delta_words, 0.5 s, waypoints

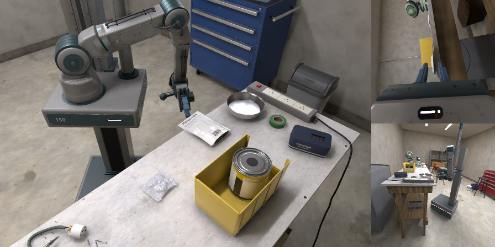R 12 706 857, 17 -4 -99, 10 99 -2, 26. Camera 1589, 0 67 74, 100 -1 0

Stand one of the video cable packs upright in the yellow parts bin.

R right 10 up 4 near 52 tipaway 0
